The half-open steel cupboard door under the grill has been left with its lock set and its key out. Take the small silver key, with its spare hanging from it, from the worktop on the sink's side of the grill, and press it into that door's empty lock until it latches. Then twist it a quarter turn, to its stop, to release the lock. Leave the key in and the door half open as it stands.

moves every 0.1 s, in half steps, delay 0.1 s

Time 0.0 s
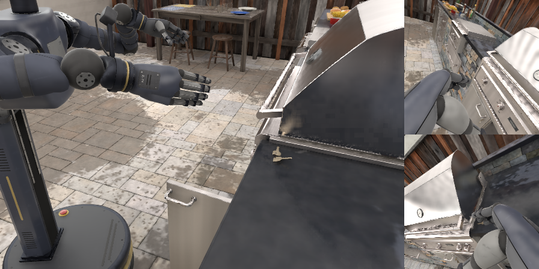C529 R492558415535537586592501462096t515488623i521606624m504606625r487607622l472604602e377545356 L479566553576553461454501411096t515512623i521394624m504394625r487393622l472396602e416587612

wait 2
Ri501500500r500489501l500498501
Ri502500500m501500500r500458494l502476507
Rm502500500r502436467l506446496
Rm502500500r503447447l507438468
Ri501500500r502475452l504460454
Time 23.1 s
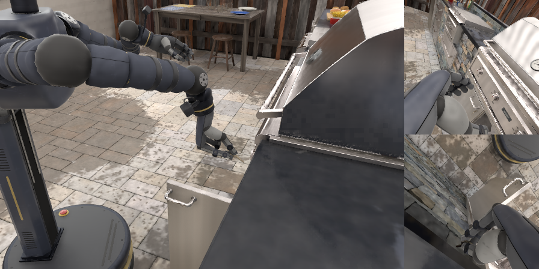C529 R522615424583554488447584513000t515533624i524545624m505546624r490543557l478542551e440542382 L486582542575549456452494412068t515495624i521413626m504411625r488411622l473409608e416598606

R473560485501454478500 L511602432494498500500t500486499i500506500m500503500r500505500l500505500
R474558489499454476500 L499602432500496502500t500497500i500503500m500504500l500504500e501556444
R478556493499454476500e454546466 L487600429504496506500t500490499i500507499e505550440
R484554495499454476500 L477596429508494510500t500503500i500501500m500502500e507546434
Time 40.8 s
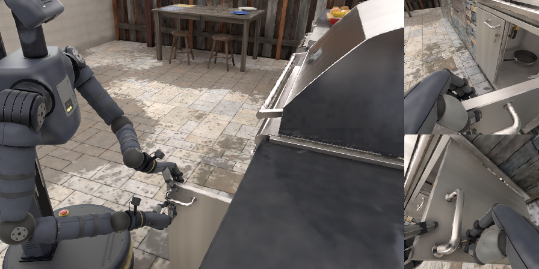C529 R476709479539511591588525459000t515534624i522545624m507546624r490543556l478542551e376667405 L482690486550584477457500410014t515470624i521441624m504441625r488439621l473441609e417659548

R498496492484500465500t502521492i498492496m498491494
R496498492491500480500
R496498492i495492496m499490493
R498500498502500502500t501520493
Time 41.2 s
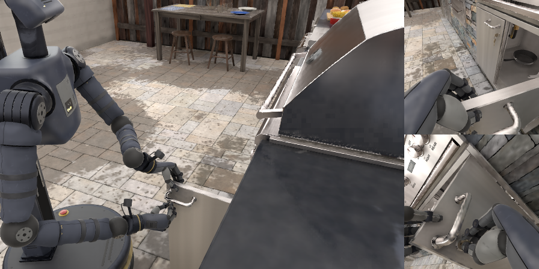C529 R476709478541512591591507458000t516534624i524546624m505546624r490543556l478542551e378666404 L482690486549584477457500410014t515470624i521441624m504441625r488439621l473441609e417659548

R502500506504500506500
R504500510m499491495
R506500508 Li499514495l500503499
R504498504
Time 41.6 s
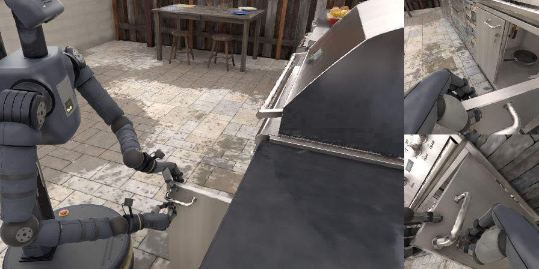C529 R476709479540511591590511458000t516534624i522546624m506545624r490543556l478542551e379666404 L482690486550584477457500410014t515470624i521441624m504441625r488439621l473441609e417659548

R502496504
R502500502
R502506502
R500502500i498492496
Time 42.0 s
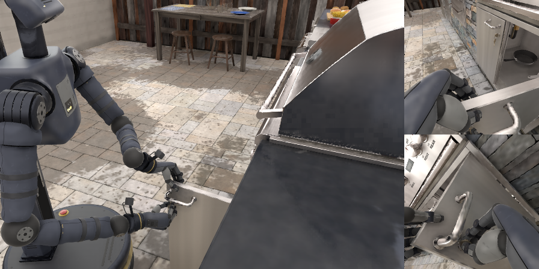C529 R477708479540511591590510458000t516534624i522546624m506545624r490543556l478542551e379667405 L483690486550584477457500410014t515470624i521441624m504441625r488439621l472441609e417659548

R500498502
R502500502
R502504502
R502500502
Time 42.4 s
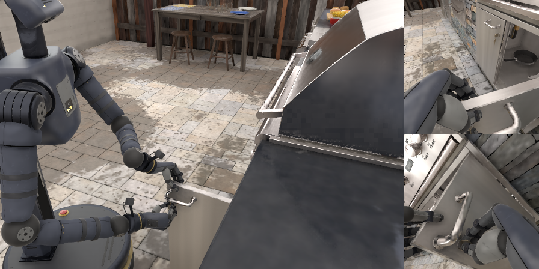C529 R477709480540511591590510458000t516534624i522546624m506545624r490543556l478542551e379667405 L483690486550584477457500410014t515470624i521441624m504441625r488439621l472441609e417659548

R502496502t500520493i499492497m499492495
R500498500
R500500500502500502500
R500502500504500508500i497491496m498493496
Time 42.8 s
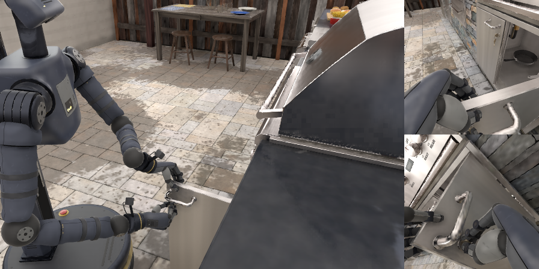C529 R477709479540511591590511458000t516533624i524545624m507545624r490543556l478542551e379667405 L483690486550584477457500410014t515470624i521441624m504441625r488439621l472441609e417659548

R500502500505500514500
R500502502509500520500
R500502502513500525500
R500500502509500516500
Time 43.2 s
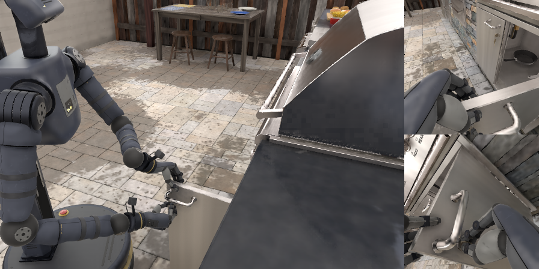C529 R477709479539510592588526460000t515533624i524544623m507546624r490543556l478542551e377667405 L483690486550584477457500410014t515470624i521441624m504441625r488439621l472441609e417659548

hold
R500500502500500502500
Lt503470488i499514494r499502499l502504499
hold
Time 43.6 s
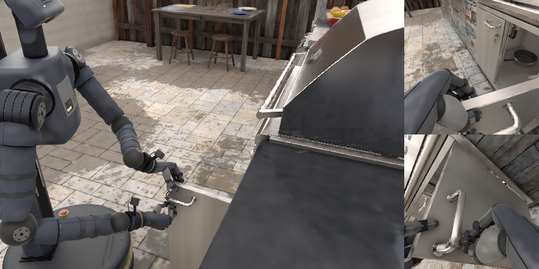C529 R477709479538510592587530460000t515533624i524544623m507546625r490543556l478542551e376667405 L483690486550584477457500410014t515470624i521441624m504441625r488439621l472441609e417659548

R500500500498500496500
R500498500493500484500t502520493
R500496500485500469500
R498496500484500463500e512502503
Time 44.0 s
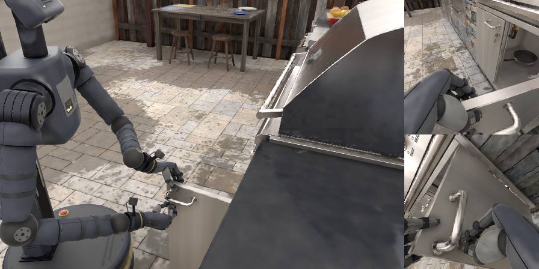C529 R477709479539511591589521459000t515533624i524544623m507546624r490543556l478542551e377667405 L483690486550584477457500410014t515470624i521441624m504441625r487440621l473441609e417659548

R498496500484500465500
R500498500491500478500
R502500502496500492500 Lm500511495l501503499
hold
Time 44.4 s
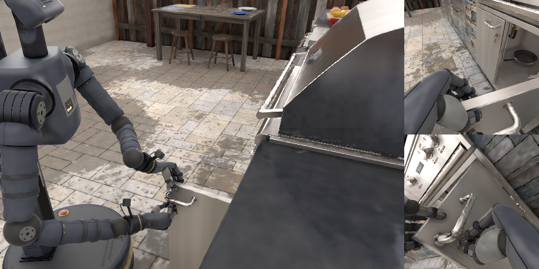C529 R477708479541511590591498458000t516533624i524544623m507546624r490543556l478542551e380667405 L483690486550584477457500410014t515470624i521441624m504441625r487440620l473441609e417659548

hold
hold
R500502502506500508500t504529488i494489495m497488492
R500502502507500516500t504532486i494488494m497486491
R502502506505500512500t504532485
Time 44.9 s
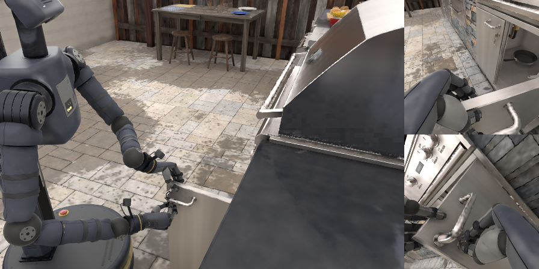C529 R477708479541511590591501458000t516533624i524544623m507546624r490543556l478542551e380667405 L483690486550584477457500410014t515470624i521441624m504441625r487440621l473441609e417659548

R504502508m498486490 Ll500503499
R506502510i496488494m498486490
R505502512
hold
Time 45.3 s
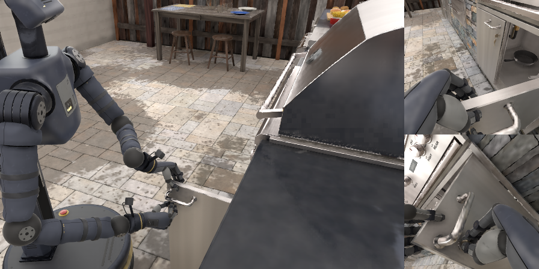C529 R477708480541511591591507459000t516534624i522545624m506545623r490543556l478542551e379667406 L483690487550584477457501410014t515469624i521440624m504440625r487439621l472440609e417659548

Lt503471489i499515494m501513494
hold
hold
R502502504505500514500
R500504500513500529500
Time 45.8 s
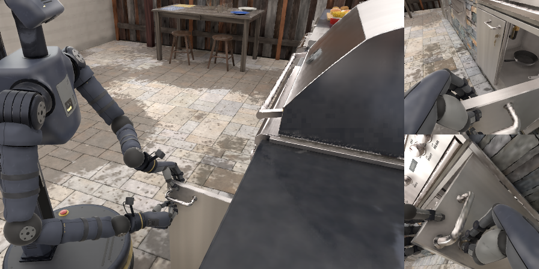C529 R477708481541511591591507459000t516534624i523544624m506545623r490543556l478542551e379667406 L483690487550584477457501410014t515469624i521440624m504440626r487439621l472440609e417659548

R498504498516500537500
R498504498514500535500
R500504500509500522500
hold
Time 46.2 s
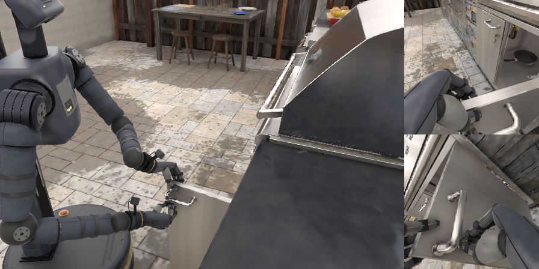C529 R477709480538510592586534461000t515534624i523544624m506546624r490543556l478542551e375667407 L483690487550584477457500410014t515469624i521440624m504440625r487439621l472440609e417659548

hold
R500502502493500486500
R500500502485500469500
R502500504484500465500 L498500494
